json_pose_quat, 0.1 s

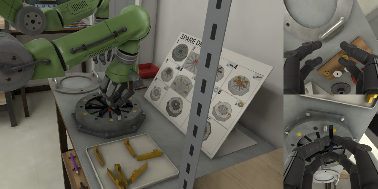R 407 -25 111, -14 23 -96, -94 -33 6, 2, tips 19 -7 146, 18 11 146, -18 5 145, -18 -5 145. L 438 371 109, 0 0 -100, 52 85 0, 34, tips 18 25 147, 18 -25 147, -18 -25 147, -18 25 147. Base. Camera 257 -685 472, 30 84 -44, 95 -31 6
{"right": {"position": [0.407, -0.025, 0.111], "rotation": [0.053, -0.807, 0.574, 0.126], "gripper": 0.002, "thumb": [0.019, -0.007, 0.146], "index": [0.018, 0.011, 0.146], "middle": [-0.018, 0.005, 0.145], "ring": [-0.018, -0.005, 0.145]}, "left": {"position": [0.438, 0.371, 0.109], "rotation": [0.001, -0.270, -0.963, 0.000], "gripper": 0.034, "thumb": [0.018, 0.025, 0.147], "index": [0.018, -0.025, 0.147], "middle": [-0.018, -0.025, 0.147], "ring": [-0.018, 0.025, 0.147]}, "base": [0.000, 0.000, 0.000]}

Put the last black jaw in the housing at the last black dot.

{"right": {"position": [0.421, 0.013, 0.105], "rotation": [0.077, -0.823, 0.549, 0.122], "gripper": 0.000, "thumb": [0.019, 0.015, 0.134], "index": [0.018, -0.021, 0.127], "middle": [-0.018, -0.023, 0.127], "ring": [-0.018, 0.024, 0.127]}, "left": {"position": [0.437, 0.371, 0.109], "middle": [-0.018, -0.026, 0.146], "ring": [-0.018, 0.025, 0.146]}}
